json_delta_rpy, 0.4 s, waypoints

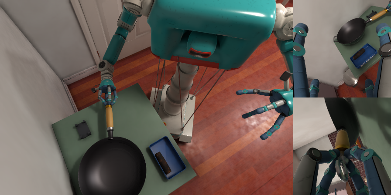R 334 -368 68, 94 35 0, -33 88 -34, 13, tips 0 -13 122, 13 0 122, 0 13 122, -13 0 122. L 394 159 371, 46 -82 -34, -84 -52 13, 126, tips 0 73 123, 73 0 123, 0 -73 123, -73 0 123. Camera 643 -123 881, -42 -7 -90, -20 98 1

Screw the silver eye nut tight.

{"right": {"position": {"x": -2.2, "y": -1.7, "z": 1.1}, "rotation": {"roll": -26.4, "pitch": -9.4, "yaw": 2.3}, "grip": 0.18, "thumb": {"thumb_x": 0.0, "thumb_y": -6.3, "thumb_z": -0.3}, "index": {"index_x": 6.4, "index_y": 0.0, "index_z": 0.0}, "middle": {"middle_x": 0.0, "middle_y": 6.7, "middle_z": -0.1}, "ring": {"ring_x": -6.1, "ring_y": 0.0, "ring_z": -0.4}}, "left": {"position": {"x": -0.5, "y": 0.1, "z": 0.2}}}
